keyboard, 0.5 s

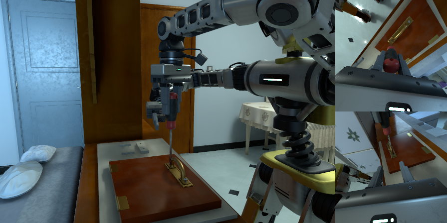R -8 184 763, 16 41 -90, -98 0 -17, 45. L 10 104 625, 0 100 0, -68 0 -73, 33. Base. Camera 298, 0 17 98, 100 0 0

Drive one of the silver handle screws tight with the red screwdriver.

L> s1 e63 x33
